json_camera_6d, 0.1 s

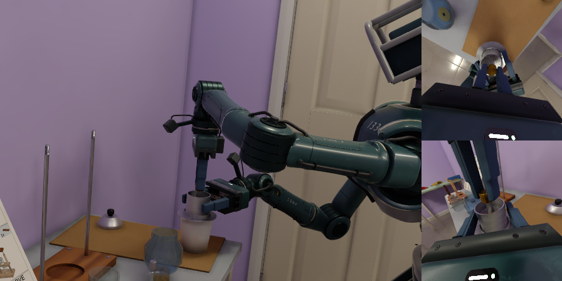R -33 147 1278, -76 14 -63, -65 -22 73, 62. L -25 99 1271, -10 98 19, -9 -20 98, 21. Base. Camera 515, 10 -98 -19
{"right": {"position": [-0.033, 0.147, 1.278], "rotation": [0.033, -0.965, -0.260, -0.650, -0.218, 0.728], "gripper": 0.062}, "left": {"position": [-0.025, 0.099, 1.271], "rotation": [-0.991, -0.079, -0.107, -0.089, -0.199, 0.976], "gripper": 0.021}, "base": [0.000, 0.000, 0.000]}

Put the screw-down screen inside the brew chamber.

{"right": {"position": [-0.033, 0.146, 1.278], "rotation": [0.033, -0.965, -0.260, -0.650, -0.218, 0.728], "gripper": 0.049}, "left": {"position": [-0.026, 0.108, 1.273], "rotation": [-0.995, -0.101, 0.000, 0.019, -0.189, 0.982], "gripper": 0.011}, "base": [0.000, 0.000, 0.000]}
